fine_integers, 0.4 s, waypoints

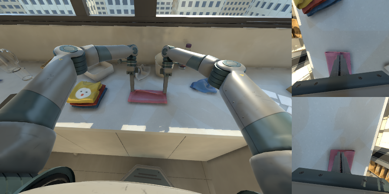R 650 -77 33, -46 -2 -89, -89 -4 46, 3. L 646 159 32, -46 -3 -89, 89 4 -46, 3. Base. Head 6 48. Camera 137 8 526, 67 7 -74, 10 -99 0
65021,-7654,3320,19993,-19084,-4669,324,64648,15911,3229,-19115,-20110,4924,279,0,0,0,1002,8292

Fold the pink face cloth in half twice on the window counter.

65486,-7652,2704,19943,-19031,-4697,458,65064,15957,2545,-19055,-20050,4935,410,1,46,1,997,8291
